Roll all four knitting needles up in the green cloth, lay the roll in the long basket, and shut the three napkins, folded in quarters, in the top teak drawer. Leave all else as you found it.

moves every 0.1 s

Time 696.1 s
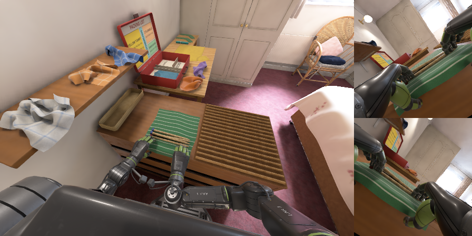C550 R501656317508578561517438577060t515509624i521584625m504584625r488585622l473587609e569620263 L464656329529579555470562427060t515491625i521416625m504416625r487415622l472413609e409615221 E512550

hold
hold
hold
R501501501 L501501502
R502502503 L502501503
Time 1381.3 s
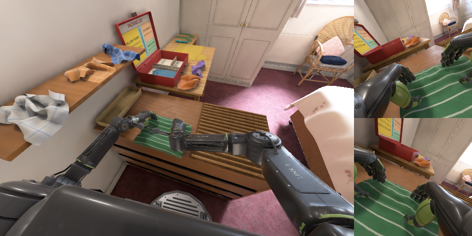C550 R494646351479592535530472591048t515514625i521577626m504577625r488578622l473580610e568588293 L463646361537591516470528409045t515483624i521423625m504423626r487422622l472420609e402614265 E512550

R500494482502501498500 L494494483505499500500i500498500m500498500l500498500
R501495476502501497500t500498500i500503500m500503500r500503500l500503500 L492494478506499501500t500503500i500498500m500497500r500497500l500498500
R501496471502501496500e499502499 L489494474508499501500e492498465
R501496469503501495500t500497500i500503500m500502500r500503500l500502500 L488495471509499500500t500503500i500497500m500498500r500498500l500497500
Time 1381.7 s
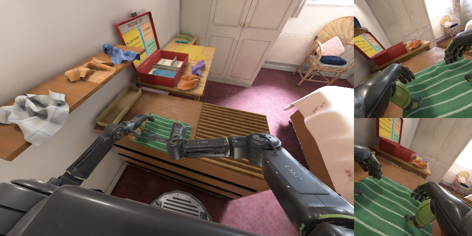C550 R494644341484591538530468590052t515513624i521580626m504581625r487581622l473584610e569589292 L459643353536590525471536411051t515486624i521421625m504420626r487419622l472418609e399614253 E512550

R500496467503501495500t500498500 L488496468510499500500i500498500l500498500
R501498467503501495500t500497500i500503500m500503500r500502500l500502500 L488497468510498501500t500503500i500497500m500498500r500498500l500497500
R501498468504501495500e491507498 L489498470509498500500t500502500m500498500
R500498471504501496500t500497500i499503500m500503500r500503500l500503500e489505499 L489498473508499500500t500503500i500498500m500497500r500497500l500498500
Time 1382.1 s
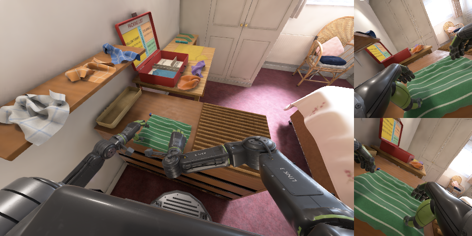C550 R494643328491590543529461588058t515510624i522584626m504583625r487584622l473586610e566593291 L454642340535585539473549417056t515489624i521417625m504418626r487417622l472414609e396611234 E512550

R498499476504501496500e489507497 L491498477507500500500t500502500
R498500480503501497500t500498500i500502500m500502500e491513493 L494499481506500500500i500498500
R497504485503501498500r500501500e493515491 L496504486505500499500i500499500
R497508488504500499500t500498500i500501500m500502500r500501500l500501500e493516489 L497508489504500499500i500499500m500499500r500499500l501499500
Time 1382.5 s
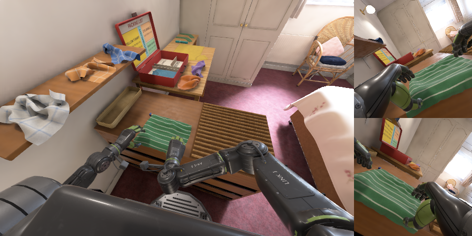C550 R494643319496588548528455585063t515508624i521586626m504586625r487586622l473588610e563597288 L450642332536581547474557422060t515491624i521416625m504416626r487415622l472413609e393605225 E512550

R497512490504500499500r500501500e495518486 L497513490
R498517491504500498500t500498500i500501500r500502500l500502499e496521483 L498518491502500499500t500501500i500499500l500499500
R498519492504500498500e496521482 L498520492503500499500
R498519493504500499500i500502500m500501500r500502500e497520481 L498519493i500499500m500499500r500499500
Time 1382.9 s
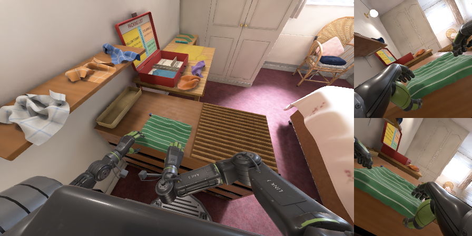C550 R492650315498585553527449582066t515506624i521587626m504587625r487588622l473587610e561606281 L449649328537578550475561425061t515491624i521415625m504415626r487414622l472412609e392603223 E512550

R499515494504499500500t500499500e498516484 L499516495501500500500
R500512497504499499500e499511488 L500512498
R502508502503500499500e499508492 L502508503
R503504506502500499500e501505494 L503504508500500500500t500501500
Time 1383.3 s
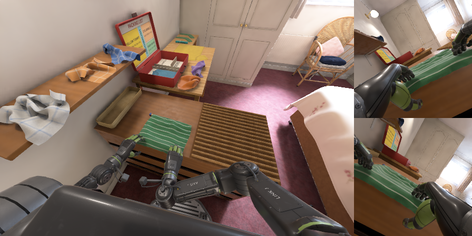C550 R492655314499582557526445579068t515506624i521588626m504588625r487589622l474587610e560612276 L449655327537577551475561425062t515492624i521414625m504414625r487414622l472412609e391603225 E512550

R504502511502500500500e504505493 L505503512
R505502513503500500500e505506492 L506502515
R505502512e504505494 L506501515
R505501510501500499500e503503496 L504500512
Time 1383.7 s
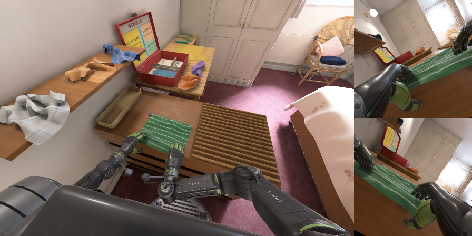C550 R493656319500580560525442577068t515506624i521588626m504588625r487589622l474587610e562614273 L451656332537577551475562425063t515492624i521414625m504414625r487414622l472412609e393607229 E512550

R503500506501500500500 L502500507
R501499502
hold
L501499499
hold
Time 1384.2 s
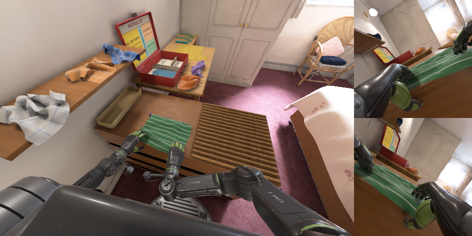C550 R494657321500579561525441577068t515506624i521588626m504588625r487589622l474587610e563614272 L451656335537577551475562425063t515492624i521414625m504414625r487414622l472412609e394608231 E512550

hold
hold
hold
hold
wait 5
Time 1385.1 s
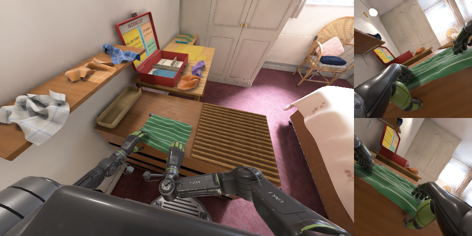C550 R494657321500579561525441577068t515506624i521588626m504588625r487589622l474587610e562614273 L451656335537577551475562425063t515492624i521414625m504414625r487414622l472412609e394608231 E512550

hold
hold
hold
hold
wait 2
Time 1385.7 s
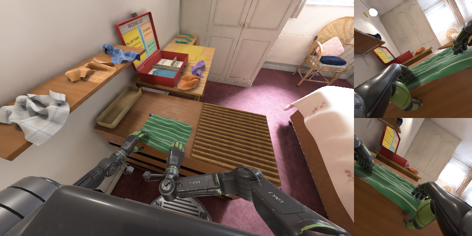C550 R494657321500579561525441577068t515506624i521588626m504588625r487589622l474587610e562614273 L451656335537577551475562425063t515492624i521414625m504414625r487414622l472412609e394608231 E512550

hold
hold
hold
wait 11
Rt500501500 L501500501501500500500t500498500i500501500m500501500r500506500l500506500
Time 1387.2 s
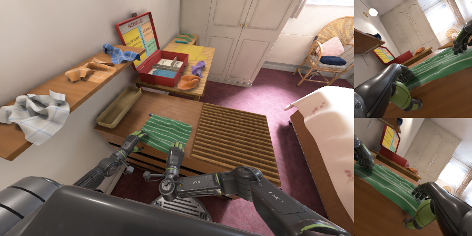C550 R494657321500579561525441577068t515506624i521588626m504588625r487589622l474587610e562614273 L451656335537577551475562425063t515492624i521414625m504414625r487414622l472412609e394608231 E512550

R501500500501500500500r500499500l499503499e500504494 L501501501502500499500t501494500i500503500
Ri500499500e500506491 L501503502503500499500t500497500i500501500r500505500
Ri500501500 L501503502503500499500t500494500i500504500m500503500r500503500l500502500
R501499501501500499500i500499500 L501502502503500499500t500499500i500501500m500501500
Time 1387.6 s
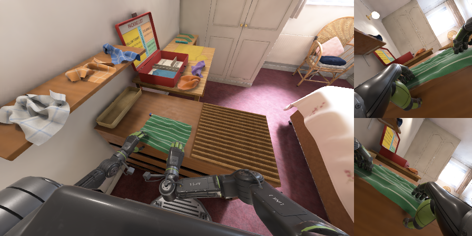C550 R494657321500579561525441576067t515506624i521588626m504588625r487588622l473587610e563616270 L451658335538575554476565428056t515488624i521417625m504416626r487420622l472418609e394608232 E512550

Re499503497 L501501501503500499500t500494500i500504500m500502500r500502500l500502500
L501500500503500499500t500498500i500501500r500502500l500502500
Ri500501500 L500500498503500500500t500494500i500503500m500502500l500502500
R501499500501500500500t500505500i500498500m501498500 L499500496503500500500t500492500i500503500m500503500r500502500l500502500
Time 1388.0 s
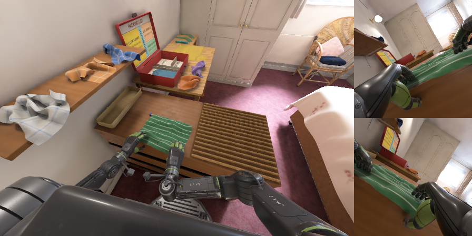C550 R494657321501578562525440576067t515506624i521588626m504588625r487588622l473587610e563616270 L451658335539572557477568431052t515486624i521420625m504418626r487422622l472421609e394608233 E512550

Rt500501500i500499500m500499500 L499500494503500499500t500492499i500504500m500503499r500502500
Rt500499500 L499500492503500499500t500502500i500501500m500502500r500498500l500498500
Rt500498500r500499500l499502499 L498500491503500499500m500502500
L497500490502500499500
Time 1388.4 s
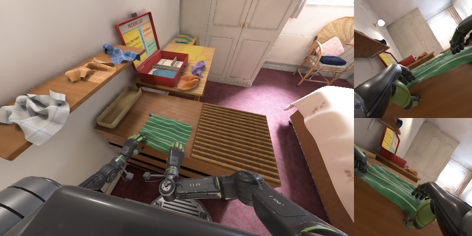C550 R494657321501578563525439575065t515507624i521587626m504587625r487588622l473587610e563616269 L450658332540569561478571434047t515483624i521422625m504421625r487422622l472420609e393607231 E512550

R500499500501500500500 L497500490502500499500t500501500r500500499
L498499491r500501500
Rt500501500 L498500492502500500500t500498500i500501500l500501500
Rt501500500m500499500l499505499 L499499494t500499500m500501500
